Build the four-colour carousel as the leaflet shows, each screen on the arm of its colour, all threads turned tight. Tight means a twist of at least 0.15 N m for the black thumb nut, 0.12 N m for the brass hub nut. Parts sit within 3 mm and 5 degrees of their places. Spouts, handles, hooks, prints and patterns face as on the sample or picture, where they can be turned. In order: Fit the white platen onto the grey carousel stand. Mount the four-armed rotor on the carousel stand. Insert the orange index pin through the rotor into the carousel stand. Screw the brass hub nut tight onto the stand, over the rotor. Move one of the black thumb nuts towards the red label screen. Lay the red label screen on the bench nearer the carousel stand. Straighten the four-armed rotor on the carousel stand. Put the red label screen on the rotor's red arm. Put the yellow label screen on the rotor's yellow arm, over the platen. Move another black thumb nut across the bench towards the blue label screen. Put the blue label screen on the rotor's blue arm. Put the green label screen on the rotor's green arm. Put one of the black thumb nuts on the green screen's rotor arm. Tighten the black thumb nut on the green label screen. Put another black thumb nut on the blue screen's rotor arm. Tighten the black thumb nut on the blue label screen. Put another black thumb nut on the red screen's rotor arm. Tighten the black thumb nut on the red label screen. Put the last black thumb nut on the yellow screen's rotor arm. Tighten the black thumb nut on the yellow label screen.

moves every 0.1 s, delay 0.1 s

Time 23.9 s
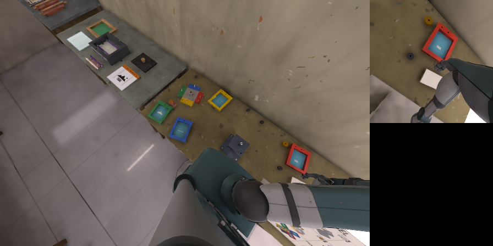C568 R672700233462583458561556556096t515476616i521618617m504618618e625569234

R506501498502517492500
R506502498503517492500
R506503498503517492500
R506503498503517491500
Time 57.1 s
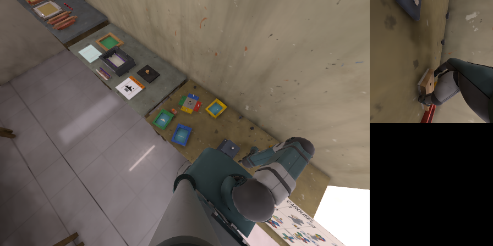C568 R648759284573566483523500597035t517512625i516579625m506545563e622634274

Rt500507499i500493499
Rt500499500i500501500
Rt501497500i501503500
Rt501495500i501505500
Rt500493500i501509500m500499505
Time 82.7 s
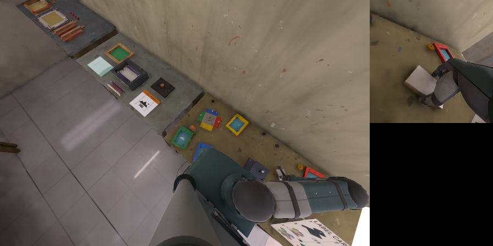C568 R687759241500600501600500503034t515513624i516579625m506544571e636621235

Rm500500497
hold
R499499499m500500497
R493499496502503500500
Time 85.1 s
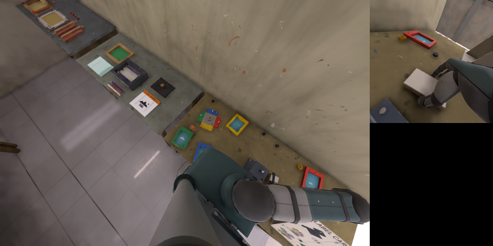C568 R666759231516594530588500453045t516506625i514588625m506544565e636622225

Rm500500506
Rm500500505
Rm500499504
hold
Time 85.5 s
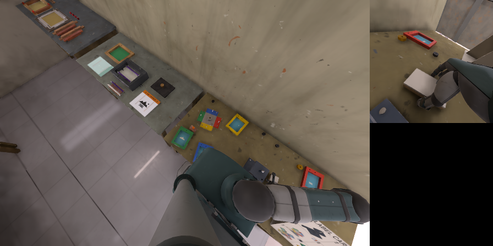C568 R666759231516594530588500453047t515504624i515589625m506544572e636622225

hold
R500500500501501499500m500500501
R501500500502502499500
R501500499502502499500
hold
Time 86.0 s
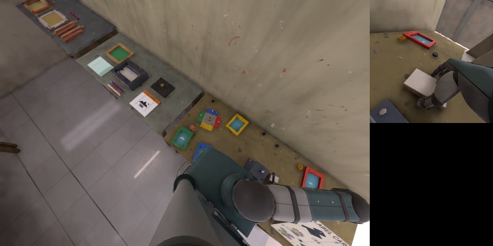C568 R666759231517594530588500452047t515504624i515589625m506544574e636622225

hold
R500500500t500504500i500494500
hold
Rt500504500
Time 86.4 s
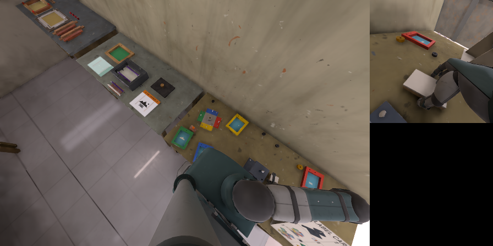C568 R667759231518593531587500451044t515506624i515586625m506544574e636623225

Rt500504500i500495500
Rt500504500i500495500
Rt500504500i500495500
Rt500499500i500499500
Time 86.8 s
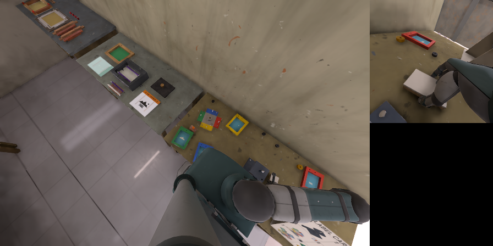C568 R667759231518593531587500451038t515509624i515580625m506544574e636623225

Rt501509499i501490499m500500498
Rt501520498i502481497m500500497
Rt502527496i503474495m500500497
R500500500500500500500m500500497
R500500500498498501500t502528495i503473494m500500497
R501499501496495502500m500500497
R501499501496495502500m500500497
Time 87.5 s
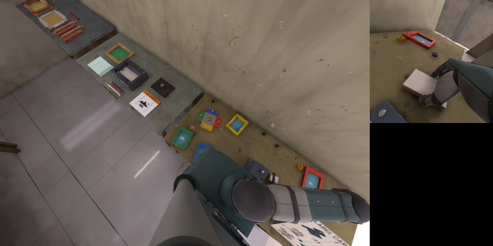C568 R667759231516594530588500453035t515512624i516578625m506544570e636622225

R501499501497496502500m500500497
hold
R500500500499499500500m500500497
hold
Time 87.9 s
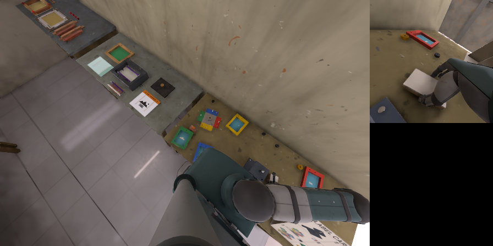C568 R667759231513595527590500457034t515512624i516578625m506544566e636621225

hold
R498489500m500501498
R496477499
R490466498500501500500
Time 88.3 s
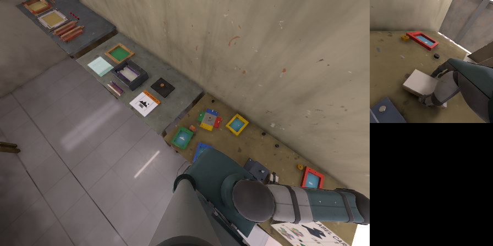C568 R666756231513596526590499457035t515512624i516578625m506544564e636620225

R483459497
R478454496500502500500
R474454495
R468457495500502500500
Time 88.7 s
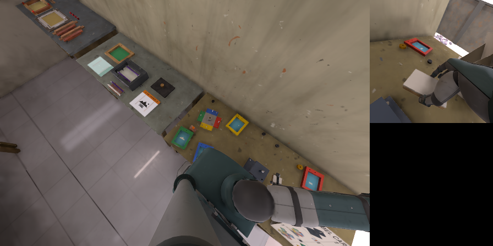C568 R658738229514596526590499455035t515512624i516578625m506545563e636603224

R463463494500503500500
R456475492500504500500
R450487491500505501500
R447497491501506501500
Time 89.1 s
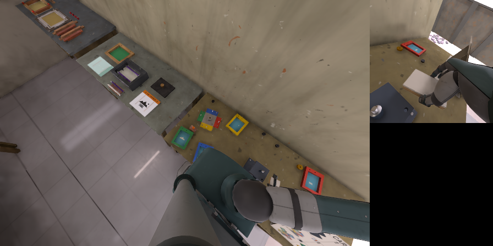C568 R639724225515596525587499450035t515512624i516578625m506545563e634591219

R447503490500507500500t503528495
R447510490500508500500
R450514491500509500500
R457513493500508500500
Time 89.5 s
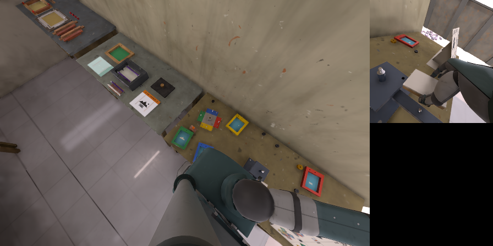C568 R619726222518596524581499442035t516512624i516578625m506545563e634602211

R466511494500507500500
R480512496500505500500
R492513498
R498508499
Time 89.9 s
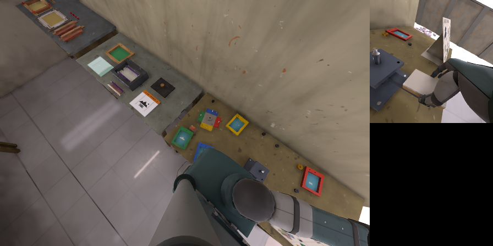C568 R607731219520595522576499435035t516512624i516578625m506545563e632618203

hold
hold
R500500500
R499501500500500499500
R499501500499501497500
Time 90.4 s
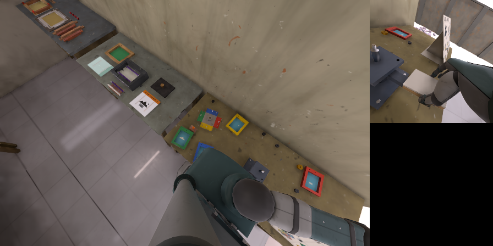C568 R607733219520596522576499435035t516512624i516578625m506545563e631621203

R498502500499501495500
R498502501499500495500
R499503501499500497500
R500505500
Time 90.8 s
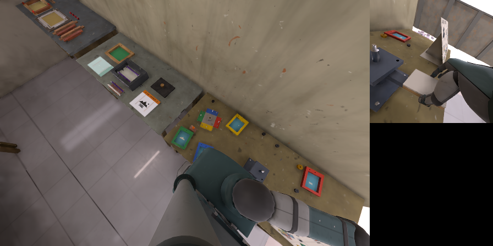C568 R606734219526594520575493434035t516512624i516578625m506545563e630626203

R499506500500500499500
R499506500
R500505500
R500505500500500500500t504528495
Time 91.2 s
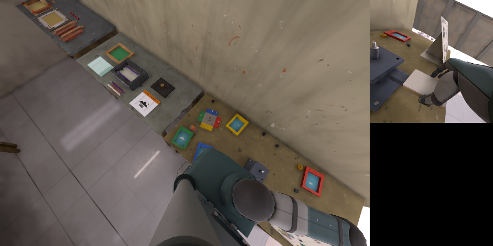C568 R606736219527594520575492434035t516512624i516578625m506545563e630630203

R500506500
hold
hold
R500500500
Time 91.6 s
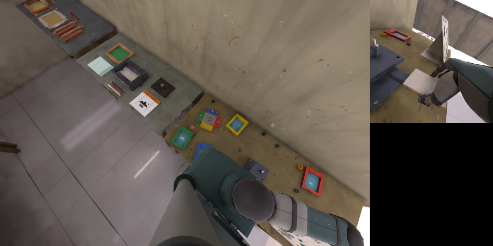C568 R606738220527594520575492434035t516512624i516578625m506545563e630631203

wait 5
Rt501514499i500486498
Rt500501500i500499500
Rt500498500i500502500
Rt500496500i500504500
Rt500492500i500509500m500499503
Ri500509500m500500506
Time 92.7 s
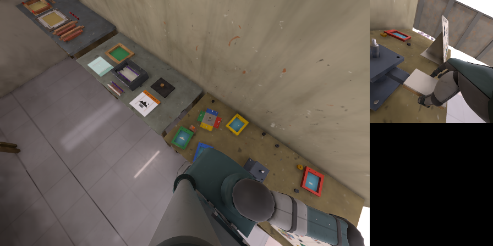C568 R606738219527594520575492434040t516509625i516582625m506545563e630631203

Rt499497500i499506500m500500506
Ri499501500m500500506
Rm500499505
Ri500499500m500499505
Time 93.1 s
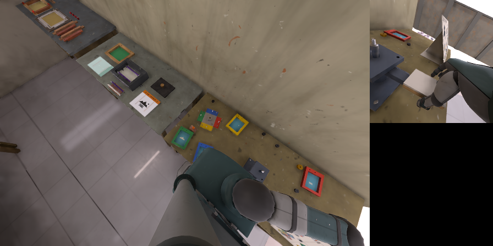C568 R606738219527594520575492434048t515504625i515589626m506544570e630631203

hold
hold
R501490500
R503479503500498499500t500504500i500496500
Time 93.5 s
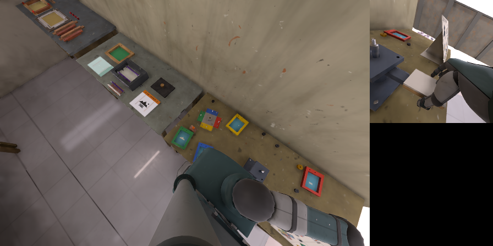C568 R606737219527594520575492434047t515504625i515589626m506543574e629631203

R513474511499493497500
R524474519499488495500t500504500i500496500
R532475526499486493500t500504500i500496500
R535476531500485492500
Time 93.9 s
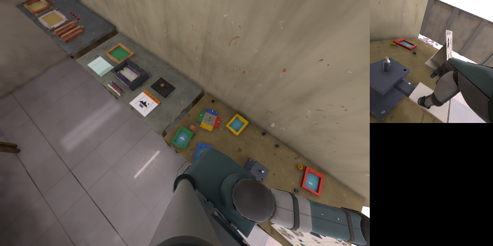C568 R614726225529593522582488444041t515508625i515585626m506543574e634621210

R534478534500485491500t500505500i500494500m500500499
R532479538501485491500t500502500i500499500m500501500
R529480542502485492500t501508499i501491499m500500499
R525482546502485493500t500499500i500502500m500500501
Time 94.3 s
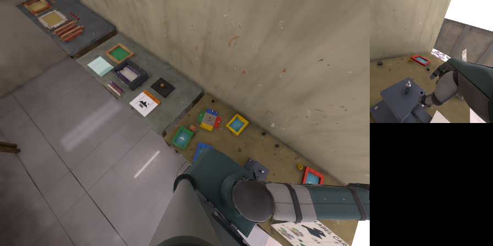C568 R628717240535589530590477463035t515512625i515580626m506544574e637609230

R520485548502485494500
R517486550502485494500
R512489551502485495500
R507492553503485496500
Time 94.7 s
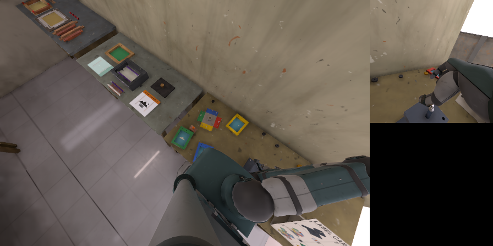C568 R636710261534585540594470483036t515512625i515582626m506543575e634599250

R501495554503485497500
R497498555502485498500
R493500555502485499500
R490500554502486500500
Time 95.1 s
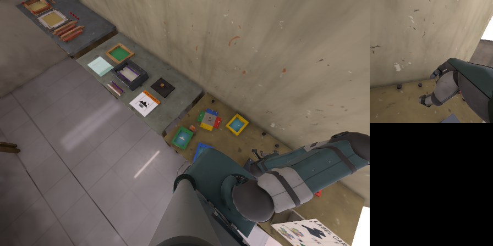C568 R636709284528582549594466503036t515511625i515582626m506543575e627595268

R486499553502486501500
R483499553501486501500
R480500551500486502500
R478500550499487502500
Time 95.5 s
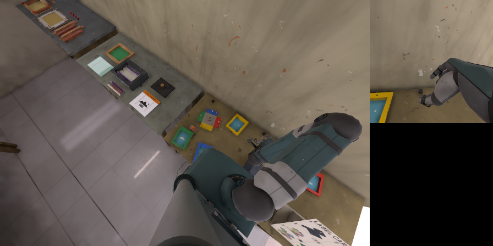C568 R630709307516582555592467522036t515511625i515582626m506543575e617592283

R475501549499487503500
R471504547499487503500
R468508544498487503500
R465511541497488504500
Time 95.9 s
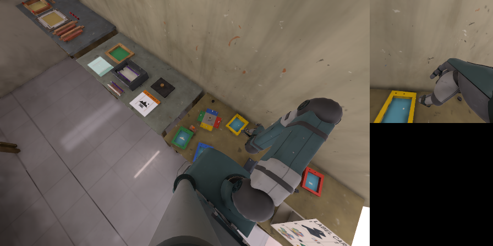C568 R619710327503583555587471539036t515511625i515582626m506543575e605589294

R462514538496488504500
R461516534496488504500
R460517533496489504500
R459519531496489504500
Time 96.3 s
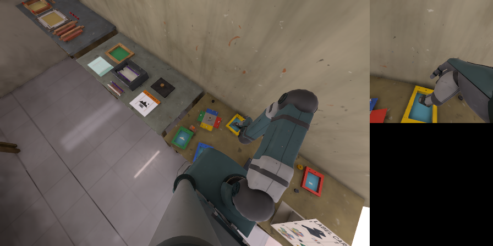C568 R602717343488586550580479556036t515511625i515582626m506543575e592590303

R458522528495489503500
R457524523495489503500
R456526519494490503500
R456529516494490503500
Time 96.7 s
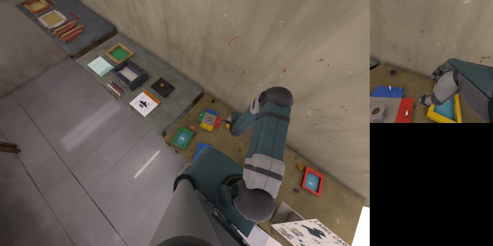C568 R584727354477589540571487569036t515511625i515582626m506543575e580596310

R456529515494490502500
R457529515495490502500
R461526513495492502500
R467522511495493502500
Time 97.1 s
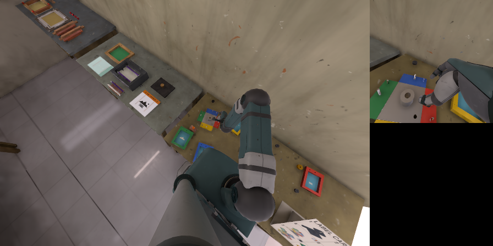C568 R565740360469591529561495579036t515511625i515582626m506543575e568605315

R476515508497495501500
R483510505498496500500
R491505502499498500500
R497502500
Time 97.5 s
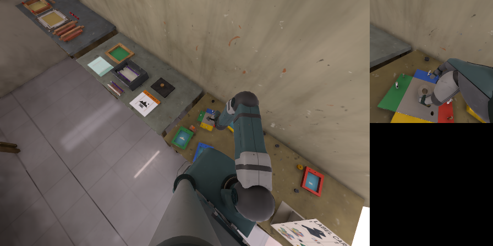C568 R556746362467592522555500584036t515511625i515582626m506543575e560611316

hold
hold
R501506500t500501500
R501513500t500507500i500494500m500500499
R501515499t500503500i500497500
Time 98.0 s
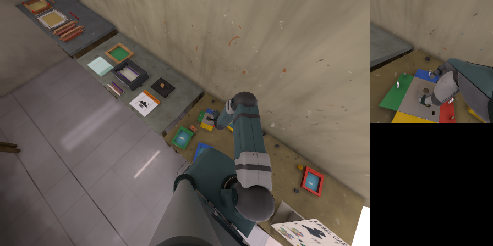C568 R556747362467592522555500584036t515511625i515582626m506543575e560612316

R500513500t501509499i501491499m500500498
R500512500t500499500i500501500m500500501
R500511500t500499500m500500501
R501506500
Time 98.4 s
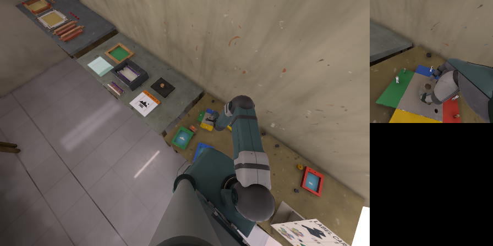C568 R556753362467592522555500584026t516518624i516575625m506543573e560618316

Ri500501500
hold
Rt500505500i500495500
hold
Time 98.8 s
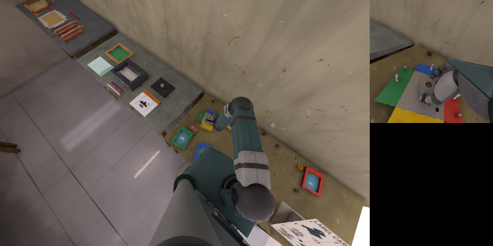C568 R556755362467592522555500584031t515515624i515579625m506543574e560620316

Rt500505500i500495500
Rt500504500i500495500
Rt500499500i500495500
Ri500495500
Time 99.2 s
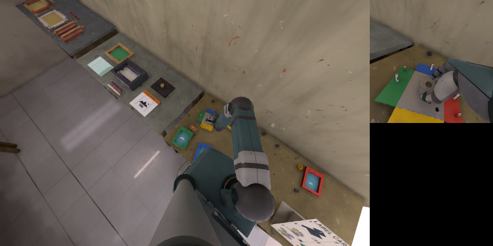C568 R556755362467592522555500584023t515520625i515572626m506543574e560620316

Ri500494500
Rt500505499i500496499
Rt500514498i501488497m500500497
Rt501521495i502481494
Rt502521495i503480494m500500497
Rt501522495i503479494m500500497
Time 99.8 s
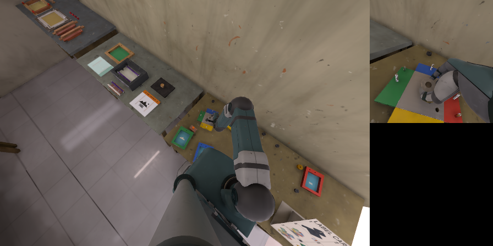C568 R556755362467592522555500584021t515521624i515568625m506544572e560620316

Rt500514497i502486496m500500497
Rt500512498i502488497m500500497
Rt500515497i502486496m500500497
Rt500511498i502489497m500500497
R499495500t500514498i502487497m500500497e500495500
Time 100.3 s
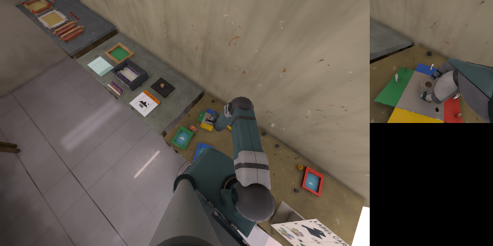C568 R556755362467592522555500583020t516521624i515568625m506544568e560620316

R499486500t500516497i502484496m500500497e500487500
R500477500t500519496i502482495m500500497e500478500
R500471500t501521495i503480494m500501498e500472500
R500472499t501517495i502486495e500473500
